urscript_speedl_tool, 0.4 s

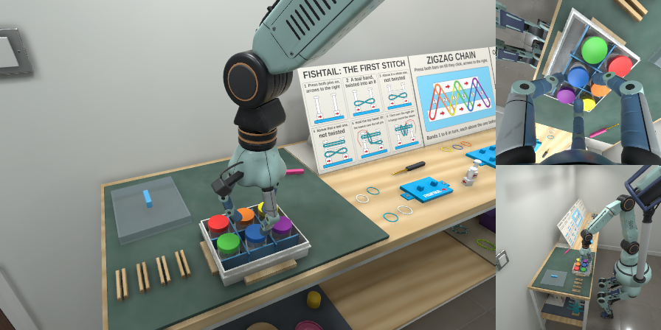R 14 348 406, 0 100 1, -40 -1 91, 50, tips 0 -33 147, 29 17 147, -28 17 147. Base. Camera 440, 0 51 86, 100 0 0

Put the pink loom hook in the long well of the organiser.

speedl(in_tool([0.000, 0.000, 0.000, 0.00, 0.00, 0.00]), a=5)
rq_move(0)
set_thumb([0.000, -0.100, -0.003])
set_index([0.091, 0.052, -0.006])
set_middle([-0.091, 0.053, -0.006])
set_base([0.000, 0.000, 0.000])
